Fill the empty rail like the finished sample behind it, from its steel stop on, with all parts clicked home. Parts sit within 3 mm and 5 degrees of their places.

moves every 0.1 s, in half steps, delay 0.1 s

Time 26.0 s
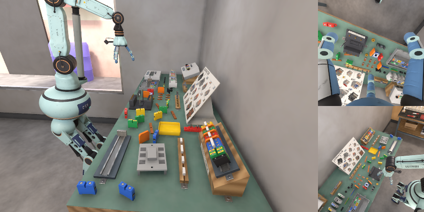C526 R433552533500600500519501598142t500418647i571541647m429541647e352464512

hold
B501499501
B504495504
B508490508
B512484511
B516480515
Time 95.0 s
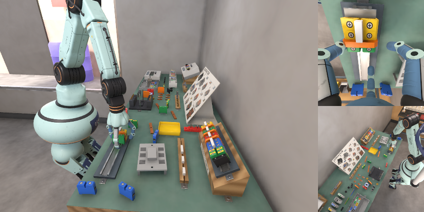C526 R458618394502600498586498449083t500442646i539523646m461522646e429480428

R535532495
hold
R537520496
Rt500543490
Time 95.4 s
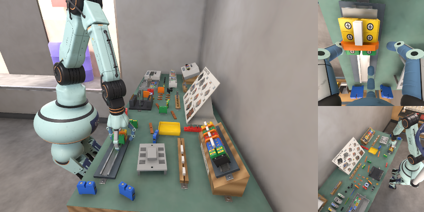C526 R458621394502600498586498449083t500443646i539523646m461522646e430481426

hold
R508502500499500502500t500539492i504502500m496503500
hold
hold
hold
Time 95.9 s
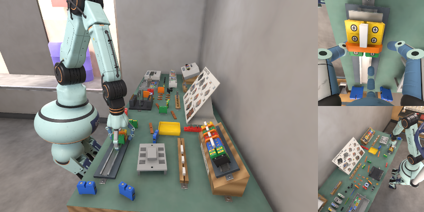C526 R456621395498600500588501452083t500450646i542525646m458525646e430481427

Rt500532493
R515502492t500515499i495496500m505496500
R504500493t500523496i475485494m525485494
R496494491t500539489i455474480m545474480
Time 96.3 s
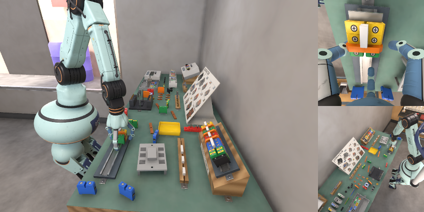C526 R456621395500600499587500451080t500450646i541524646m459524646e430481427

R495484488499504496500t500549480i450471467m550471467
R499472487497504495500t500501501i516508504m483510505
R502456486495506495500i521508504
R506458493497508495500t500495501i529507505m456526519
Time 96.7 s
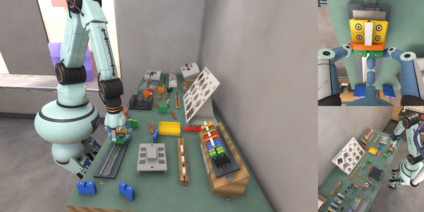C526 R455617393502600497586497449039t500459646i522522644m491505636e425477429

R515468498498508493500t500496500i520504501m479512504
R528480497498506493500i503500500m493504500
R542490497498506493500t500500499i496497500
R544502498m501499500
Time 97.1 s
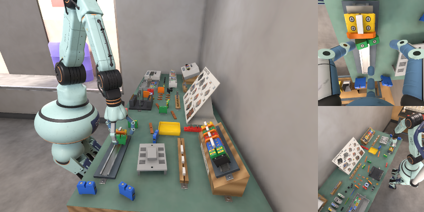C526 R460610392507600495583492444080t500454647i545525647m460523647e423476432

R527512499499502498500i496498500
R509520498
R502528499t500499501
R500536500
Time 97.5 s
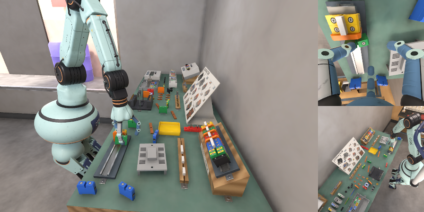C526 R464611392507600495582491443074t500457645i540523647m461523647e426477431

R502544499t500496503
R505546497t500493504
R509544498t500490506
R505500497501500498500t500488507i499499500
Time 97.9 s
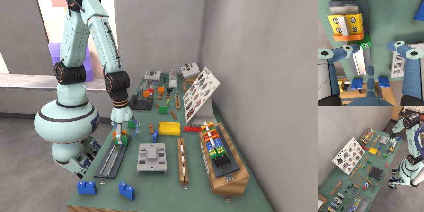C526 R463613392503600496582495442070t500463642i540523647m461523647e427478430

Rt500486508
R502508501t500488504
Rt500495501
hold
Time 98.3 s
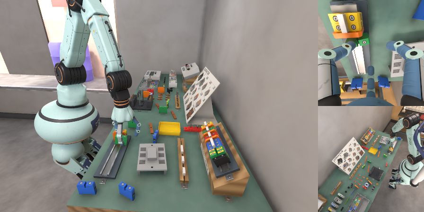C526 R464611391502600497582497442075t500455649i539522647m461523647e427478430

Rt500495500
R498510501t500492500i502502500m498502500
R498504501t500491499
R495500503498496499500
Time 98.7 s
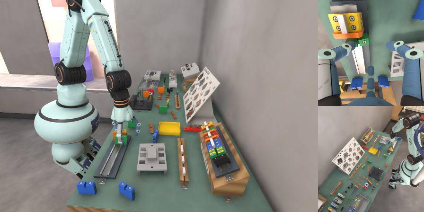C526 R464611391503600497582496442076t500454648i540523647m460523647e426478431

R485500502498490508500t500493499
R477502502500484515500m499500500
R474504503503480519500t500502500
R477510502503480519500t500506500
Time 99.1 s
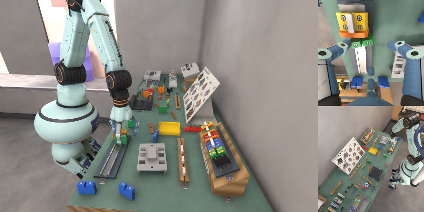C526 R460611392495600497586503450084t500445647i541524647m459524647e427478430

R485516500501488513500
R494520500498496506500
R498524499
R500526500t500501500
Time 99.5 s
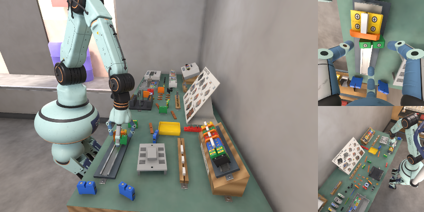C526 R458615392487599497589510456080t500451647i541524647m459524647e430481428

R500522500
R500516500
R500508500
hold
